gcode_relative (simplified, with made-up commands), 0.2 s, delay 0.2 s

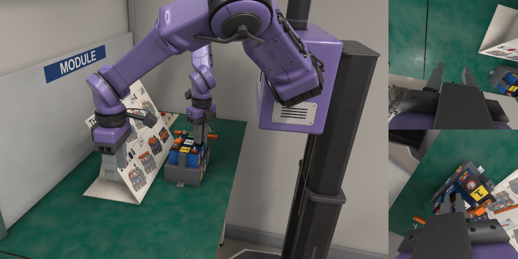R 305 -6 936, 0 0 -100, 66 75 0, 13. L 467 337 1013, 0 0 -100, -3 -100 0, 46. Base. Camera 195 943 1435, 12 -89 -44, -99 -15 3

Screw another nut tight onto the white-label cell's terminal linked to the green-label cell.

T1 G91 G1 X2.0 Y1.4 Z-0.1 A0.2 B-0.1 C-16.1 S8.8
